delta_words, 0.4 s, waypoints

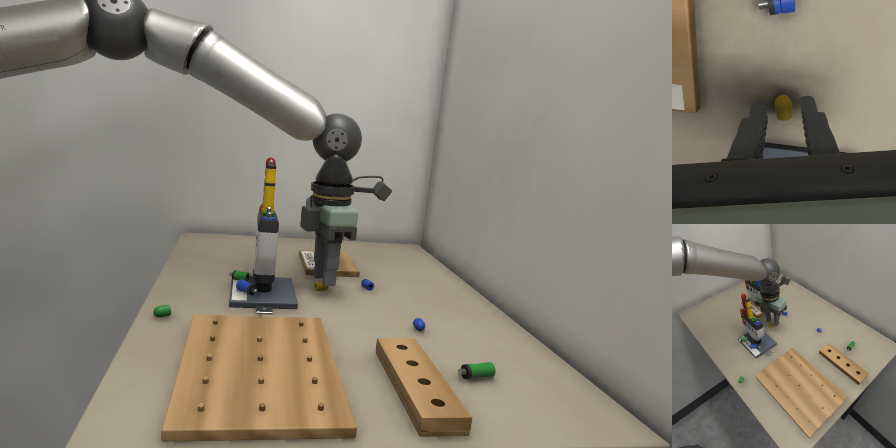R 6 253 799, 0 100 1, 40 0 -92, 29. Base. Camera 281, 2 20 98, 100 -10 0

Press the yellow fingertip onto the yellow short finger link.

R down 13 tipaway 0 B500500500
